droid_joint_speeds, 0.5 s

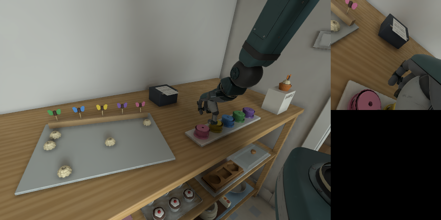R joints 47 17 143 -17 0, 346 -286 905, 0 0 -100, 68 -73 0, 31, tips 16 15 108, 16 79 109, 6 43 70. Torso joints 636. Base. Camera 268 265 1213, 36 -81 -47, -90 -44 7

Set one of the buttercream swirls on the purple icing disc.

[0.00, -0.01, 0.00, 0.01, 0.00, 0.61, 0.003, -0.011, 0.015, -0.001, 0.015, 0.018, 0.000, -0.001, 0.006, 0.000, 0.000, 0.000, 0.000]
